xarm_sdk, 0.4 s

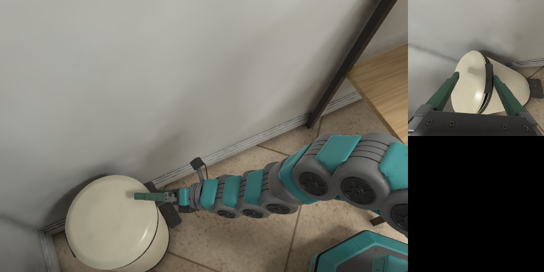R 763 -36 400, 87 16 -46, -35 -46 -82, 80. Camera 548 133 1258, 15 -40 -90, -94 -34 0
arm.set_servo_cartesian([763.2, -35.8, 399.7, -119.5, -20.1, -68.4])
arm.set_gripper_position(850)

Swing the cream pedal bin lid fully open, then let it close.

arm.set_servo_cartesian([763.3, -36.7, 390.0, -119.5, -20.2, -68.5])
